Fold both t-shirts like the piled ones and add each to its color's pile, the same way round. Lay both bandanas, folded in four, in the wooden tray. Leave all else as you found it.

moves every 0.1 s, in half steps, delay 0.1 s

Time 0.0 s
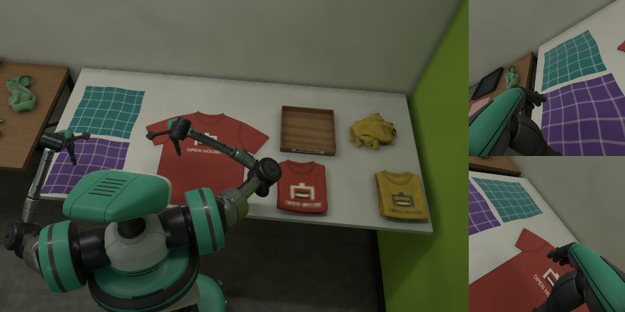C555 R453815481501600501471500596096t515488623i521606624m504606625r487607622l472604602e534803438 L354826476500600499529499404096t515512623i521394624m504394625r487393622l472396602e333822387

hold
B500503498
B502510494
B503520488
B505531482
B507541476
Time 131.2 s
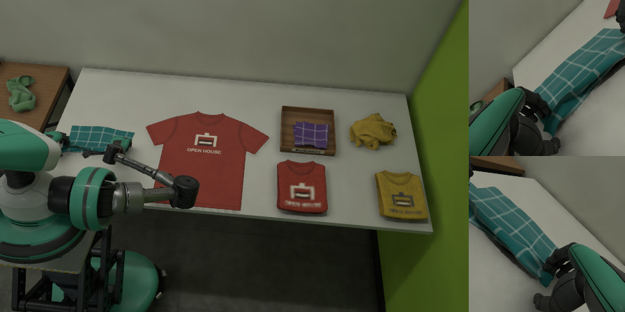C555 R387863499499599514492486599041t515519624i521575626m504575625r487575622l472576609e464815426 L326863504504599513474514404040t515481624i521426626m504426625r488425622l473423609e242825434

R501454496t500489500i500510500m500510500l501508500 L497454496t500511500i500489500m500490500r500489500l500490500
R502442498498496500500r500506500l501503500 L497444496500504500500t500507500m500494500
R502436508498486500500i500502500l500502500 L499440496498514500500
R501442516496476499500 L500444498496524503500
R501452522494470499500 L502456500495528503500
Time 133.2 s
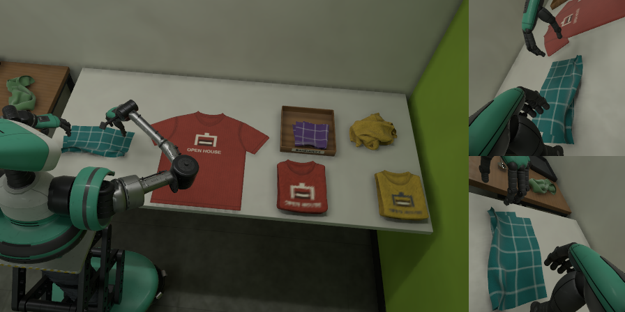C555 R388840514500600500430500571064t515507624i521586625m504586625r487586622l472589609e464802439 L328842503500600500418500443064t515493624i521414626m504414625r488413622l473412609e239813446

Rt500504500i500496500m500497500r500497500l500499500 Lt500497500i500502500m500503500r500502500l499500500
R501500504500506500500t500510500i500491500m500492500r500492500l500494500 L500500508500494500500t500491500i500508500m500508500r500508500l500506500
R503500505500514500500t500503500i500499500m500499500r500494500l500493500 L501500516500486500500t500488500i500511500m500511500r500511500l500509500
R504502509500522500500t501512500i500495500m500498500r500494500l500493499 L504500528500476500500t500495500i500502500m500501500r500506500l500506499
R504502511502530500500t500501500i500498500m500498500r500498500l500500499 L505502536500470500500t501483498i500508499m500504499r500505500l499505499
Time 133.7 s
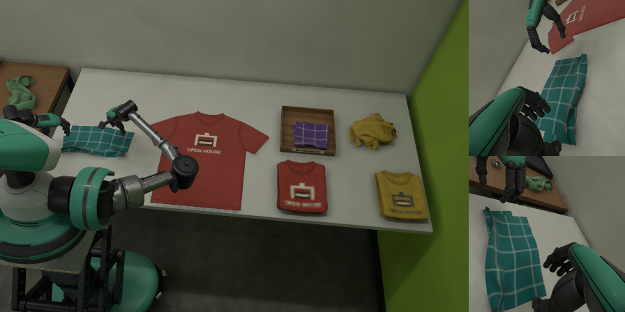C555 R388841515500600500435500576053t515513624i521581625m504582625r487580622l473582610e464803439 L328842506501600500422501438046t515484624i521422626m504423625r488422622l473420610e240814446

R503504514502534500500t500504500i500495500m500495500r500496500l500497500 L505502542500468500500t500498500i500504500m500503500l499500500
R503504516502534500500t500501500i500496500m500495500l500497500 L505504542500466500500t501492499i500507499m500505499l500502500
R503508516500534500500t499500500i500499500m500498500 L505504542502466500500t500505501i500499500m500502500
R505510515500534500500t501515497i500492499m500496499 L506508540502466500500i500499500
R505512513500534500500t500501500i500499500m500498500 L507510542502468500500
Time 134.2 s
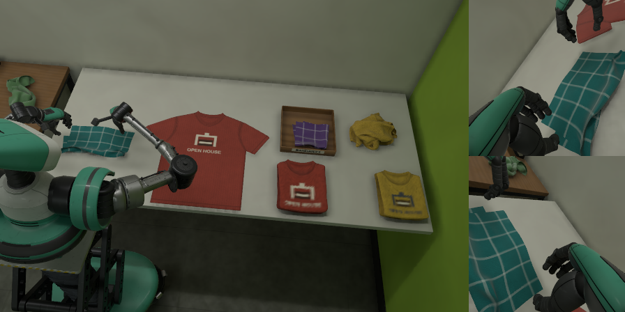C555 R389842519500600501459499591043t515518624i521576625m504577625r487575622l473577609e462804440 L329843516501600500443501418036t516477624i521427625m504426625r488425622l473423609e246818451

R505514513502532500500t501508499i500495500m500497500 L505514542502466500500
R505522515502532500500t499494502i500502501m500500501 L505518544502466500500e531512520
R503530516502532500500t500495501i500502500 L505526544502468500500
R503542516500526500500 L505534542502476500500
R503548514500518500500t500498500e487514507 L505544536500484500500
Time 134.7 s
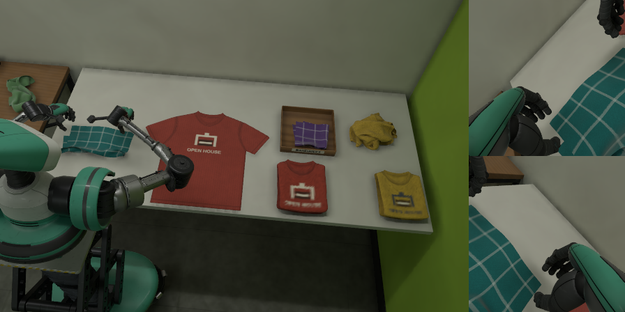C555 R390848523500600502487498599039t515520625i521574625m504574626r487575622l473577609e459807442 L331848527501600501468502405039t515480625i521426625m504426625r488425622l473423609e254822456

R502550510 L503548524500492500500
R501544504 L500546512
R500536500 L499536504
R500524500 L500524502
R500514500 L500512500
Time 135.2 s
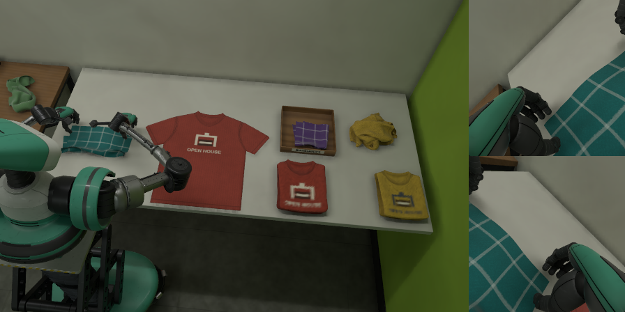C555 R391859524500600501492499600040t515519625i521574625m504574626r487575622l473577609e457811443 L331859532501600501473501404039t515480625i521426625m504426625r488425622l473423609e258825456

hold
L500500500
R500498500
hold
hold
R500498500
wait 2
R500502500 L500502500
R500504500 L500506500
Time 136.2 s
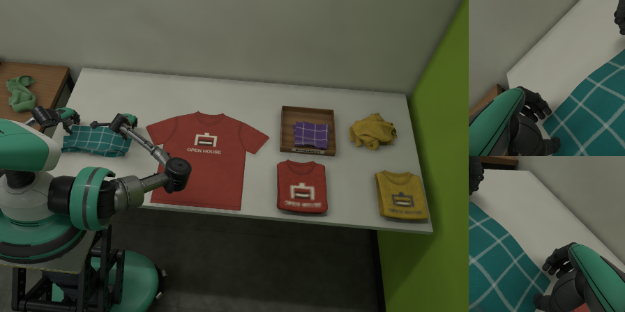C555 R391860524500600502492498600040t515519625i521574625m504574626r487575622l473577609e456812442 L331860532501600502473502404039t515480625i521426625m504426625r488425622l473423609e258826456

R500510500 L500510500
R500514500 L500514498
R500516500 L500514498
R500514498 L500514500
R500514498 L500512500
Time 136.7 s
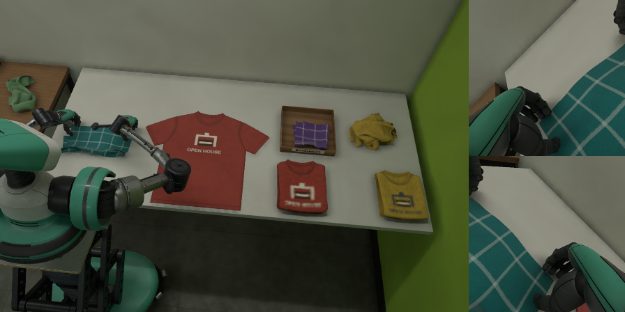C555 R391863525500600502492498600040t515519625i521574625m504574626r487575622l473577609e456813442 L331863532501600501473502404039t515480625i521426625m504426625r488425622l473423609e258827455

R502512500 L500512500
R502510500 L500510500
L500510500
R500506500
Lt500501500
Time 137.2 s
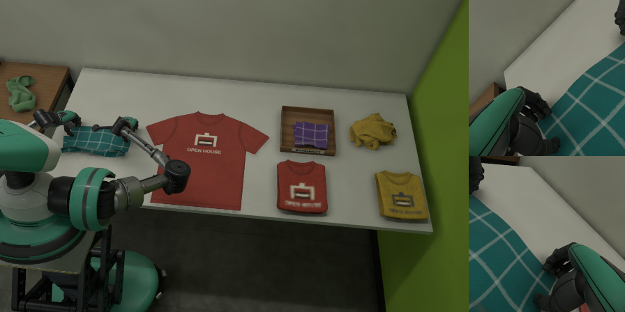C555 R391865524500600502492498600040t515520624i521574625m504574626r487575622l473577609e456814442 L332864532501600502473502404039t515480624i521426625m504426625r488425622l473423609e258827455

hold
Rt500499500
Rt500502500i500498500m500497500r500497500l500497500 Lt500498500i500502500m500502500r500504499l500502500
Rt500505500i500496500m500494499r500494500l500494500 Lt500496500i500504500m500504500r500506499l500505500
Ri500496500 Li500504500m500504500
Ri500496500m500495500r500494500l500495500 Lt500496500i500504500m500504500r500504500l500505500
Rt500504500i500496500m500496500r500494500l500495500 Lt501496500i500504500m500504500r500504500l500505500
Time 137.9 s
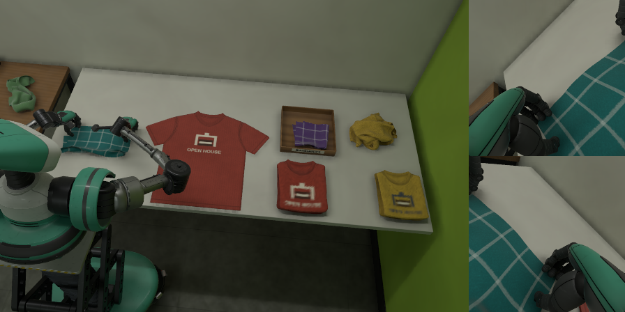C555 R391865524500600501491498600032t515523624i521570625m504569625r487570622l473572609e456814442 L332865532501600501473501404034t514479624i521430625m504430625r488431621l473428609e259827455

Rt500504500i500496500m500496500r500494500l500495500 Lt501496500i500504500m500504500r500504500l500505500
Rt500505500i500496500m500495500r500494500l500495500 Lt501496500i500504500m500504500r500504500l500505500
Rt500505500i500496500m500496500r500494500l500495500 Lt500496500i500504500m500504500r500504500l500505500
Rt500505500i500496500m500495500r500494500l500495500 Lt500495500i500504500m500504500r500504500l500505500
Rt500505500i500496500m500495500r500494500l500495500 Li500504500m500504500r500504500l500505500
